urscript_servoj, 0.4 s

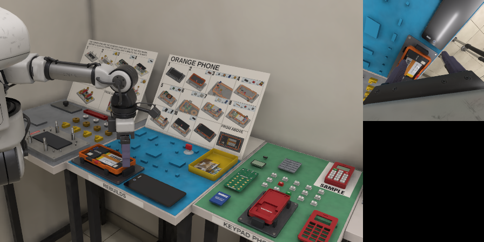R joints -67 104 82 129 -106 -88 -20, 599 -1 73, -1 0 -100, -68 -73 1, 90. Torso joints 553. Base. Camera -25 -634 550, 75 53 -39, 59 -81 3
servoj([-1.1654, 1.8094, 1.4227, 2.2595, -1.8567, -1.5340, -0.3519])
rq_move(47)
set_torso([0.553])
set_base([0.000, 0.000, 0.0000])

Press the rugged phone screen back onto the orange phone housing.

servoj([-1.0187, 1.7980, 1.4190, 2.2640, -1.8457, -1.5388, -0.2006])
set_torso([0.554])
set_base([0.000, 0.000, -0.0002])
